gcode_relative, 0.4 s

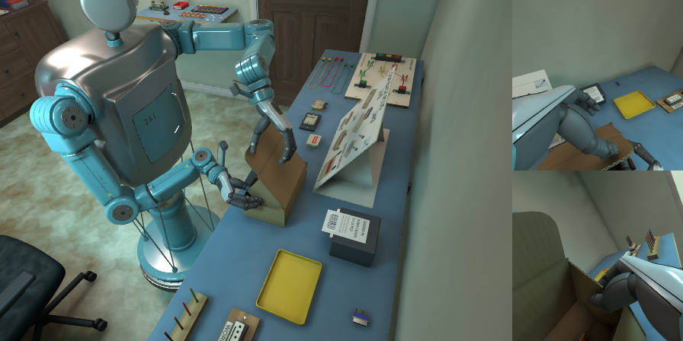R 517 -104 99, 95 19 -25, 22 -97 10, 0, tips 15 39 124, 17 52 125, 4 52 125. L 536 -59 237, -11 -50 -86, -99 0 13, 67, tips 15 -6 125, 21 -87 125, 4 -88 126. Base. Camera 776 -613 783, -32 63 -71, 92 39 -6

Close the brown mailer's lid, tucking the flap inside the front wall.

T2 G91 G1 X-25.8 Y-1.0 Z-34.6 A0.0 B0.0 C0.0 S66.4
